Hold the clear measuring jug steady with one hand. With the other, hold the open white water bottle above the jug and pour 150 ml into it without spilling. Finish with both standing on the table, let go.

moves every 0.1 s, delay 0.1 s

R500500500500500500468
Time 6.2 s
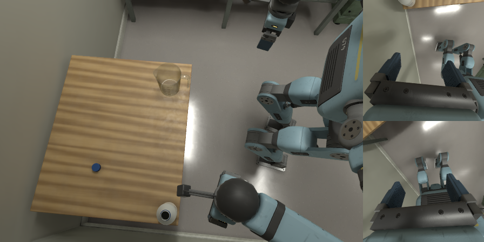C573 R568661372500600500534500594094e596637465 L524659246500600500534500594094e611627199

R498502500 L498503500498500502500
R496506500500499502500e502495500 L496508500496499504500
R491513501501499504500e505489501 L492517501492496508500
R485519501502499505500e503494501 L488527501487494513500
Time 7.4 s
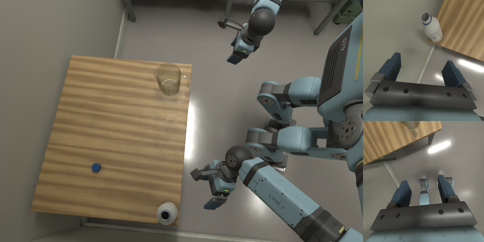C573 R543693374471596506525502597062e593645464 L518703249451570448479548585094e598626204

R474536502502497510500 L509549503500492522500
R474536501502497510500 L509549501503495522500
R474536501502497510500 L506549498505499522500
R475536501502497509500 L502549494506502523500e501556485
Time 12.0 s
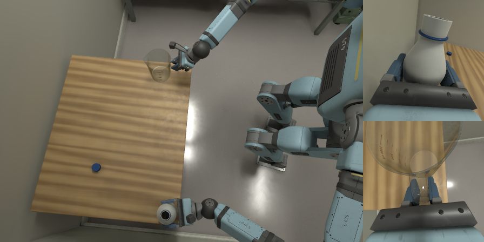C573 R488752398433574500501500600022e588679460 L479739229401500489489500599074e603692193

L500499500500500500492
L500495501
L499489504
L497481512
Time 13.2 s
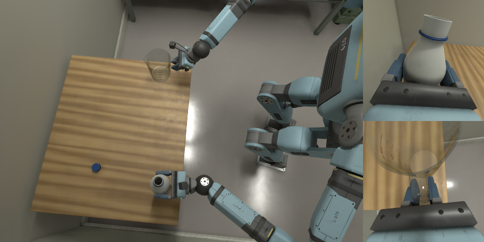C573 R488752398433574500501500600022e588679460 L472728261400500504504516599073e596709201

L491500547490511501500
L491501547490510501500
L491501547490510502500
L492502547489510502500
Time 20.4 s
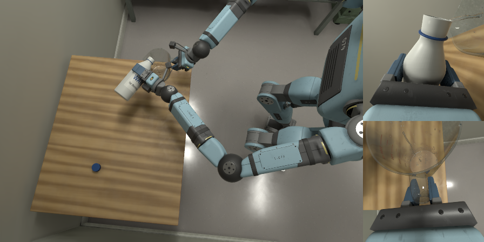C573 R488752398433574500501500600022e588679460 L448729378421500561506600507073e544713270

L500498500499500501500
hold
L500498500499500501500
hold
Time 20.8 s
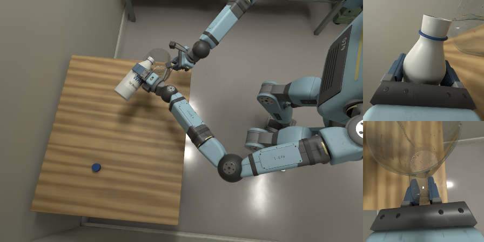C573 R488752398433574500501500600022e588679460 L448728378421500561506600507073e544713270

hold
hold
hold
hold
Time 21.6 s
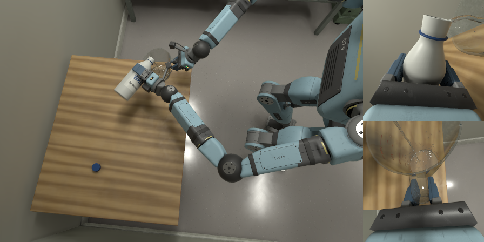C573 R488752398433574500501500600022e588679460 L448728378421500561505600506073e544713270

L500497500498500502500
hold
L500498500498500501500
L500498500498500501500
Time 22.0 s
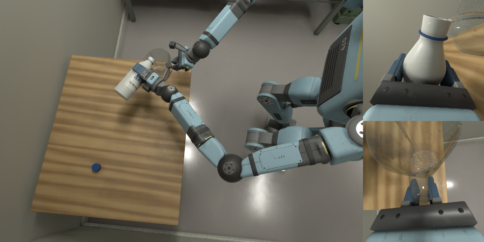C573 R488752398433574500501500600022e588679460 L448728378421500561504600504073e543712270

L500498500498500502500
L501499500
hold
hold
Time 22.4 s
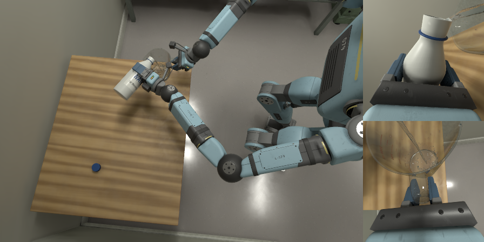C573 R488752398433574500501500600022e588679460 L448727378421500561502600503073e543712270

hold
L500499500
hold
hold
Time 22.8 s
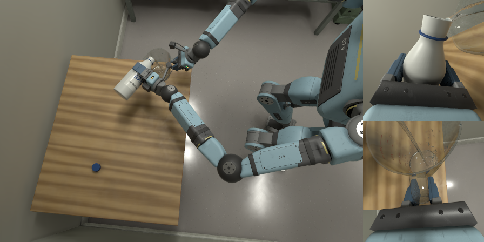C573 R488752398433574500501500600022e588679460 L448727378421500561502600503073e543712270

hold
L500498500499500501500
hold
L500499500499500501500
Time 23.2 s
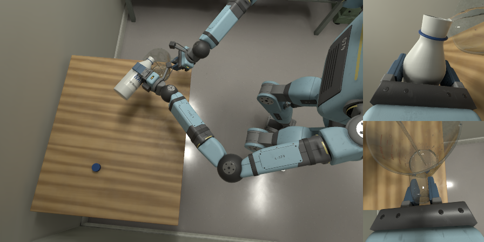C573 R488752398433574500501500600022e588679460 L448727378421500561502600502073e543711270

L501499500
L501498500499500501500
L500498500
hold
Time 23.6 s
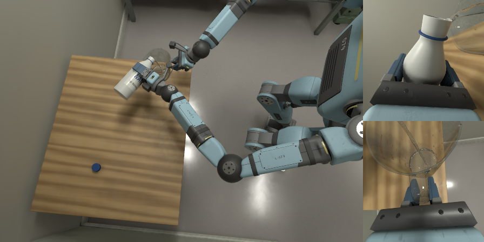C573 R488752398433574500501500600022e588679460 L448727378421500561501600501073e543711270

hold
hold
hold
hold
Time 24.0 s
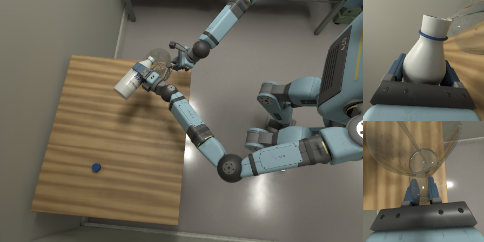C573 R488752398433574500501500600022e588679460 L448727378421500561501600501073e543711270

hold
hold
hold
hold
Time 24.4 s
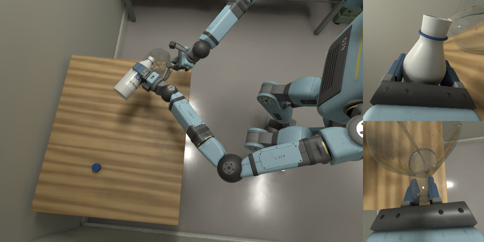C573 R488752398433574500501500600022e588679460 L448727378421500561501600501073e543711270

L500499500499500501500
hold
hold
hold
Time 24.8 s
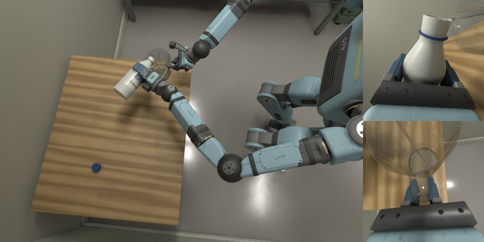C573 R488752398433574500501500600022e588679460 L448727378421500561500600501073e543711270

hold
hold
hold
L501498500
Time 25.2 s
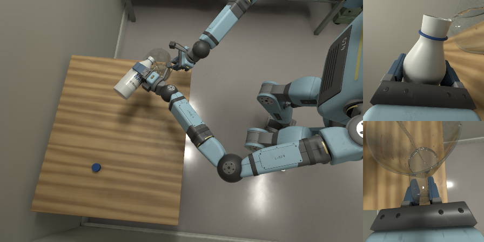C573 R488752398433574500501500600022e588679460 L448727378421500561500600501073e543711270

L501498500499500501500
hold
hold
L500499500499500501500
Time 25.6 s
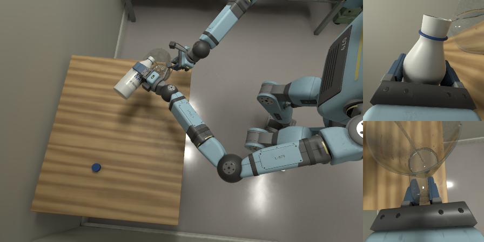C573 R488752398433574500501500600022e588679460 L448727378421500561500600500073e543711270

hold
hold
L500500500501500499500
L500501500503500497500
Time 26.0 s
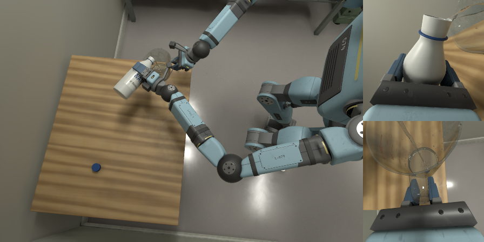C573 R488752398433574500501500600022e588679460 L448727378421500561500600500073e543711270

L500504499505500496500
L500505499508500494500e503508501
L500506500510500493500e504510502
L500504500510500493500
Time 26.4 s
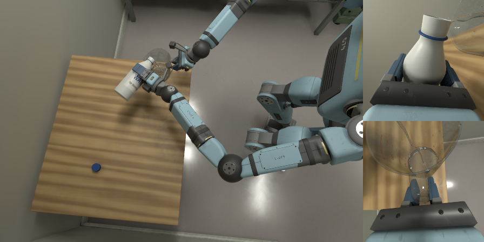C573 R488752398433574500501500600022e588679460 L448729378421500561508599510073e544714271

L501504501509500493500
L501502501508500493500
L501501501506500495500
L501500500504500497500
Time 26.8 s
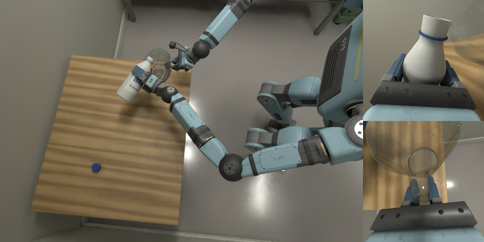C573 R488752398433574500501500600022e588679460 L448730378421500561519595524073e546718272

L500499500502500499500
hold
hold
hold
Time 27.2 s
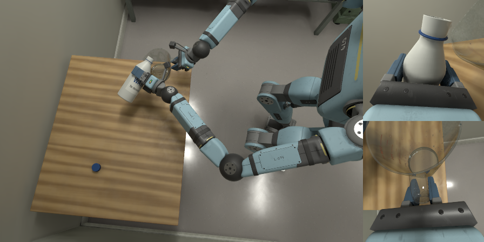C573 R488752398433574500501500600022e588679460 L448731378421500561521594527073e546719272

hold
hold
hold
hold
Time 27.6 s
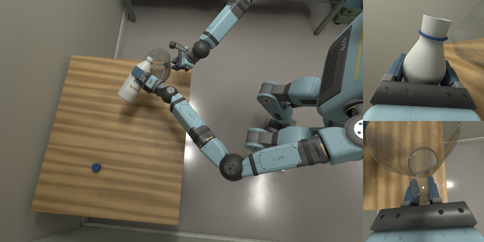C573 R488752398433574500501500600022e588679460 L448731378421500561521594527073e546719272

hold
L502499494501500499500
L503500487503500498500
L505500476506499496500
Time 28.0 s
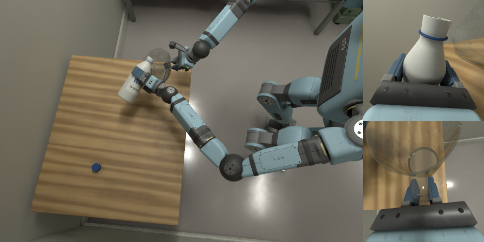C573 R488752398433574500500500600022e588679460 L449730377421500561522593529073e547720269

L507501468508499494500
L508500460509498493500
L509500456510498493500e516505463
L509499454511497493500e518504463
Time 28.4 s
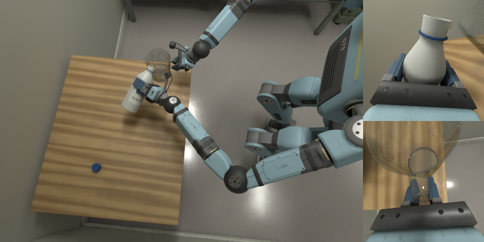C573 R488752398433574500500500600022e588679460 L452731362419501559531586541073e553722254

L510499454511496493500e519504465
L510498454510495494500e520503466
L509498454510494494500e521503468
L508498454511494494500e521502470
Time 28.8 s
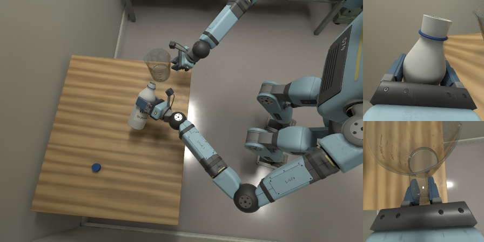C573 R488752398433574500501500600022e588679460 L456731341416500554536574557073e562723239

L509498454511493495500
L509498454510492495500
L509497454510492495500
L508497453510492496500e522495473
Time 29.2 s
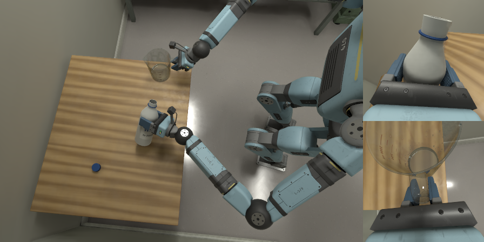C573 R488752398433574500501500600022e588679460 L460730321410500544536559572073e572723226

L509497453510492496500
L509497453510491496500
L509497454510490497500
L509497454510490498500
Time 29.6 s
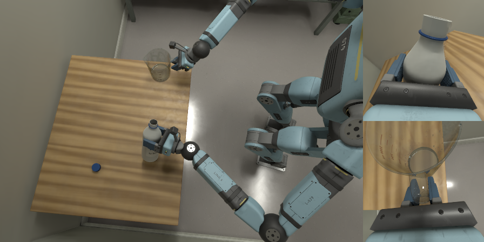C573 R488752398433574500501500600022e588679460 L464729300405501532529544585073e582720215

L509497453510490498500e521489479
L509497452510490498500e520485479
L509498453510490499500e519484480
L509498453510490499500
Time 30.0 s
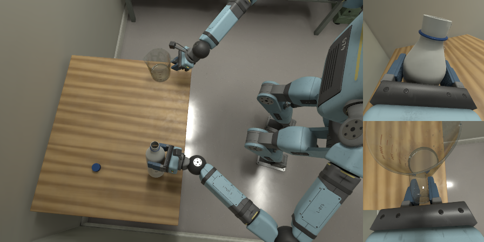C573 R488752398433574500501500600022e588679460 L469728279402500518517529594073e591714206

L509499453509490499500
L509499452509490499500
L510500452509490500500
L510502453509491500500e513473485
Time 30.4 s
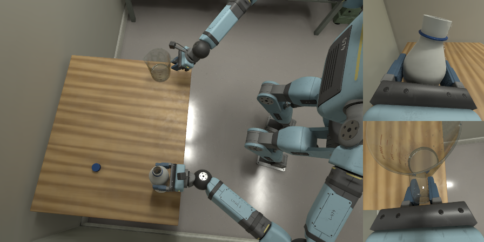C573 R488752398433574500501500600022e588679460 L473728259400500503503515599073e599705198

L509504454508491501500e510472487
L509506454507492501500
L509511456506494500500
L507515465504496500500
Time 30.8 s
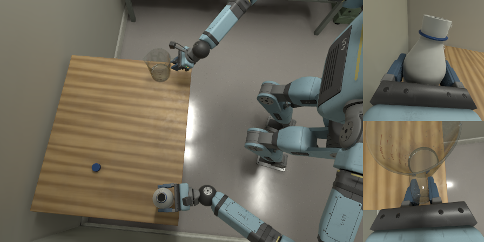C573 R488752398433574500501500600022e588679460 L477730239400500492492503600073e602692193

L505516476
L503514486
R500500500500500500540 L502511494
L501508498
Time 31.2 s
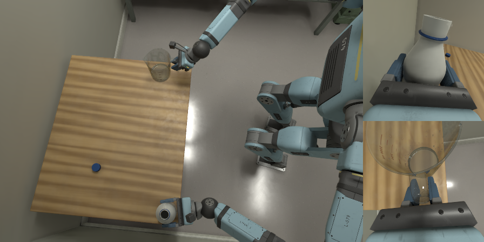C573 R488752398433574500501500600022e588679460 L479737229401500489489500599073e604692192

L500505500501500500521
hold
L501500500
hold
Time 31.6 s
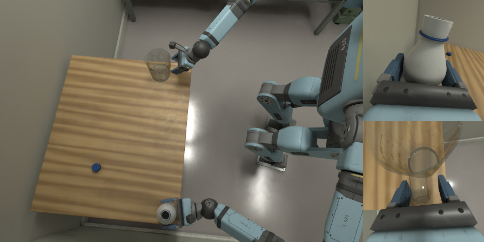C573 R488752398433574500501500600062e588679460 L479739229401500489489500599094e604694193

hold
hold
R504496500 L505500500
R508490500 L513499501
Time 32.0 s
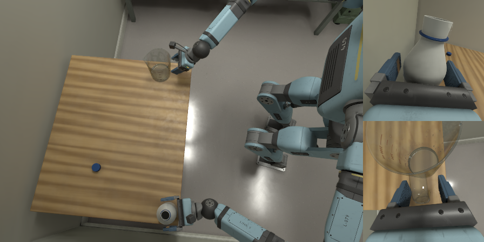C573 R488752398433574500501500600062e588679461 L480739229401500489489500599094e604692192

R515482500 L524498503
R521476500 L532496504e473426504
R524474500 L535493506e461415515
R522475500 L533489505
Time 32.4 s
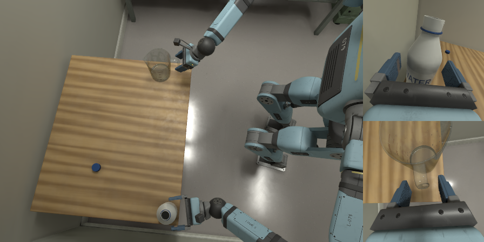C573 R496744398433574500501500600062e591672467 L491738230401500489489500599094e594665195

R517481500 L524490502
R511488499 L514492499
R505495499 L507497499
hold
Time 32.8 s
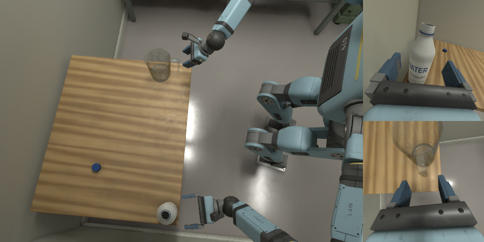C573 R502736398433574500501500600062e592667471 L500734231401500489489500599094e590652198

L500500500
hold
hold
hold
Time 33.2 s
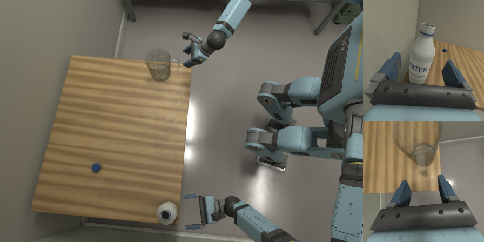C573 R502736398433574500501500600062e592667471 L500734231401500489489500599094e590652198

hold
hold
R500499500
hold
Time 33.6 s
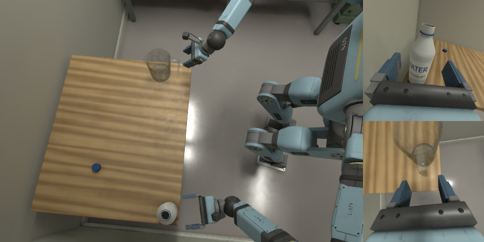C573 R502736398433574500501500600062e592667471 L500734231401500489489500599094e590652198

hold
hold
hold
hold
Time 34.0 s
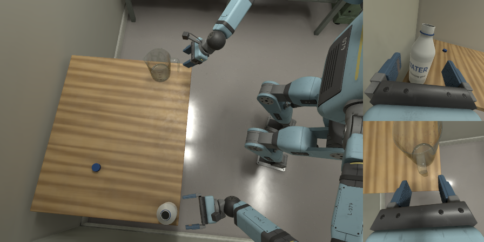C573 R502736398433574500501500600062e592667471 L500734231401500489489500599094e590652198

hold
hold
hold
hold
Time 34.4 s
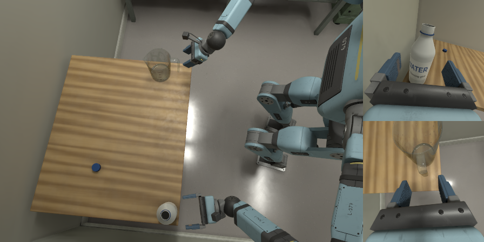C573 R502736398433574500501500600062e592667471 L500734231401500489489500599094e590652198

done
